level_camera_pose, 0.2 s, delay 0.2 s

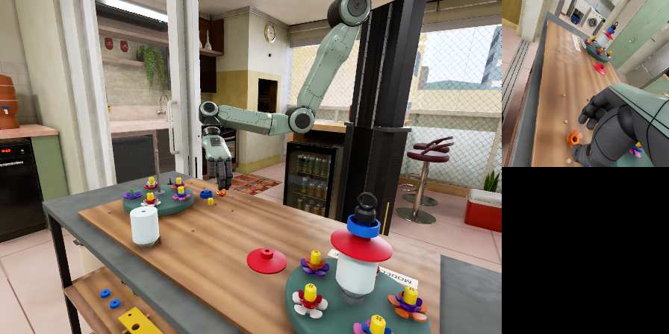R -94 284 825, 0 100 0, 33 0 -94, 37, tips 19 28 148, 31 84 150, 9 85 150, -13 48 79. Base. Camera 345, 1 26 96, 100 -3 0
R476571456500600500533500406037t500500500i500500500m500500500r500500500 B500500500

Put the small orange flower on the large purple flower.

R476572456500600500534500406037
